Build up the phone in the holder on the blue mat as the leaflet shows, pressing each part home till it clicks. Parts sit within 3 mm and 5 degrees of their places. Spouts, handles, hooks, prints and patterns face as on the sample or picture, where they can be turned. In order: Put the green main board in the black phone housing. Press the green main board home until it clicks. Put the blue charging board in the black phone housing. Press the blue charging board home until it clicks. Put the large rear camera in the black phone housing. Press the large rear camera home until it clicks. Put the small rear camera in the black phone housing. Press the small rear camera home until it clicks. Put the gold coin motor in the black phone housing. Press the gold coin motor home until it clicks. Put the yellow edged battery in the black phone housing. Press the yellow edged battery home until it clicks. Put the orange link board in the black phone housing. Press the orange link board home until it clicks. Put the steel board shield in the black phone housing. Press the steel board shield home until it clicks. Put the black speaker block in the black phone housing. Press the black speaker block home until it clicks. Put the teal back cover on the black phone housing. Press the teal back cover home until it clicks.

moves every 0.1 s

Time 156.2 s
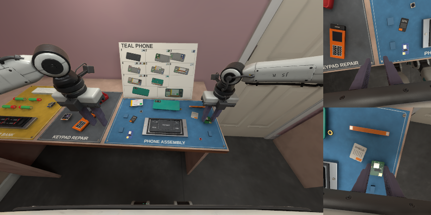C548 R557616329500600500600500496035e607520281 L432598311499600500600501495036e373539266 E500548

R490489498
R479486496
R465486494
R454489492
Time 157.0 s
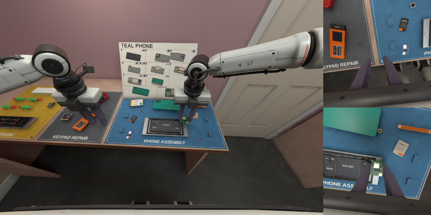C548 R523609323501600500600499496035e587514291 L432598311499600500600501495036e373540266 E500548

R449500492500501501500e461500514
R449501491e459502512
R449502491e459502509
R451503492 L500500500
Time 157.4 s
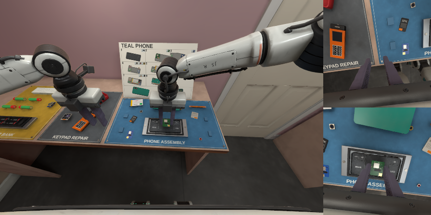C548 R500610319501600500600499495035e569514296 L432598311499600500600501495036e373539266 E500548

R457505493
R466507494
R480507497
R491507499
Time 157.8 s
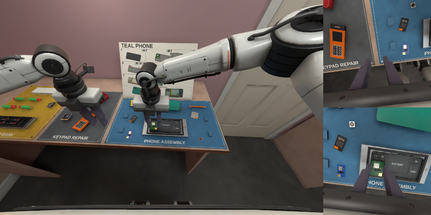C548 R488612317500600500600500495035e556518298 L432598311499600500600501495036e373539266 E500548

R497505500
hold
R500500500
hold
hold
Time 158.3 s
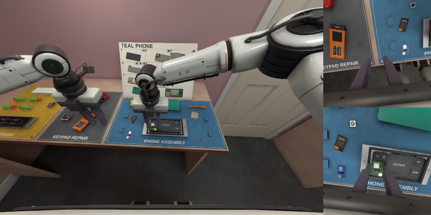C548 R487613317500600500600500495035e555518298 L432598311500600500600500495036e373539266 E500548

R503500500
R504500500
R503500500
hold
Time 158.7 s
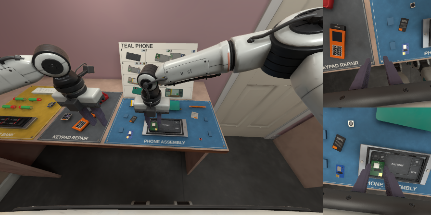C548 R489613317500600500600500495035e556518298 L432598311500600500600500495036e373540266 E500548

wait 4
R500501500500500500510
R500501500500500500506
hold
hold
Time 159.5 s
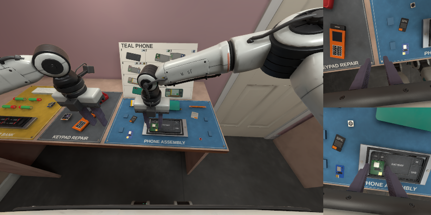C548 R489614317500600500600500495045e556518298 L432598311499600500600501495036e373539266 E500548

R500500499500500500460
R500500499500500500460
R500500500500500500472
hold
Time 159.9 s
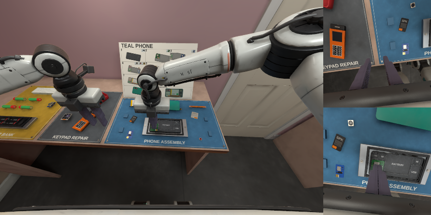C548 R489614317500600500600500495000e556518298 L432598311499600500600501495036e373539266 E500548

hold
R500503500
R500507501
R500510501
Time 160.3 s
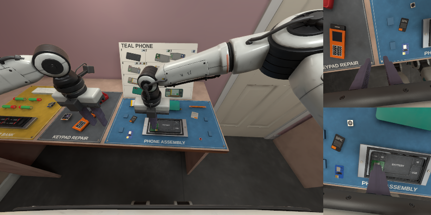C548 R489615317500600500600500495000e556519298 L432598311499600500600501495036e373540266 E500548

R501512500
R501513500
hold
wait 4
L499501502
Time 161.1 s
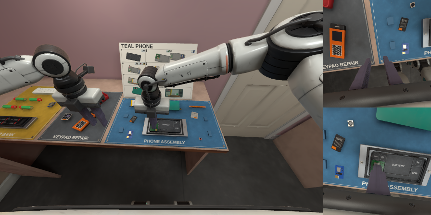C548 R488615318500600501600500495000e556520299 L432598311499600500600501495036e373540266 E500548

L499501503
hold
hold
hold
R501516500
